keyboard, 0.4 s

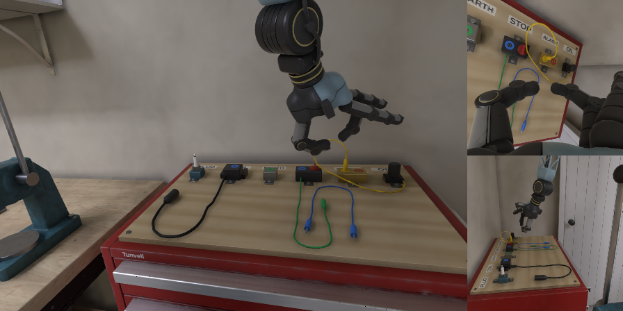R 208 192 587, 42 84 34, 90 -43 -4, 19, tips 0 -23 158, 30 124 157, 0 20 160, -30 122 160. Camera 315, -3 33 95, 100 9 0

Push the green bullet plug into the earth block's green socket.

> a11 r2 s15 k14 q35 l4 x1
